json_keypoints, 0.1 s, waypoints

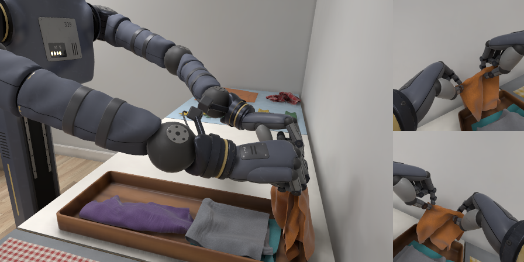R 809 -161 155, 46 47 -75, 79 17 59, 0, tips 17 40 123, 16 57 124, 6 45 63, -10 43 56, -22 42 51. L 794 -75 155, 57 -32 -75, -81 -5 -59, 0, tips 15 -42 123, 16 -57 124, 6 -45 63, -10 -43 56, -22 -42 51. Base. Camera 832 -618 401, -39 86 -34, 90 43 4
{"right": {"points": [753.6, -216.9, 245.2, 801.0, -162.2, 149.0, 816.8, -158.8, 160.7], "thumb": [17.2, 40.5, 123.0], "index": [16.0, 57.4, 124.4], "middle": [6.5, 44.8, 63.1], "ring": [-9.7, 42.6, 55.9], "little": [-22.0, 42.0, 51.0]}, "left": {"points": [725.5, -36.6, 245.5, 786.4, -75.3, 149.1, 802.5, -74.2, 160.9], "thumb": [14.8, -41.5, 122.9], "index": [16.1, -56.7, 124.4], "middle": [6.4, -44.7, 62.9], "ring": [-10.0, -42.5, 55.9], "little": [-21.8, -41.6, 51.2]}, "base": [0.0, 0.0, 0.000]}

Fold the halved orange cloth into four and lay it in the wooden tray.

{"right": {"points": [753.1, -216.2, 244.8, 800.5, -161.6, 148.5, 816.3, -158.2, 160.3], "thumb": [17.2, 52.3, 118.8], "index": [18.8, 43.9, 119.2], "middle": [6.4, 43.7, 64.1], "ring": [-9.7, 41.7, 56.7], "little": [-21.5, 41.4, 51.4]}, "left": {"points": [725.6, -36.2, 245.0, 786.5, -75.0, 148.7, 802.6, -73.9, 160.5], "thumb": [17.1, -53.8, 118.0], "index": [18.1, -43.6, 119.2], "middle": [6.3, -44.6, 63.6], "ring": [-10.2, -42.8, 55.6], "little": [-21.4, -41.6, 51.2]}, "base": [0.0, 0.0, -0.001]}
